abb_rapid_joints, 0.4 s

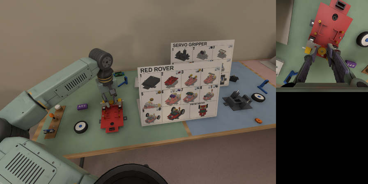R joints -65 93 81 113 84 98 110, 673 72 88, 0 0 -100, -38 93 0, 32. Torso joints 621. Base. Head -8 45. Camera 237 -11 573, 70 -10 -71, -14 -99 0
MoveAbsJ [-65.4,92.7,80.5,112.6,84.1,97.6,110.0], vmax, fine, tool0;
g_MoveTo 31.7;
Set_torso [620.7];
Set_base [0.0,0.0,0.0];
Set_head [-8.0,44.9];

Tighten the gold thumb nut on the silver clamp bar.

MoveAbsJ [-65.6,94.1,81.5,112.6,83.2,96.3,81.0], vmax, fine, tool0;
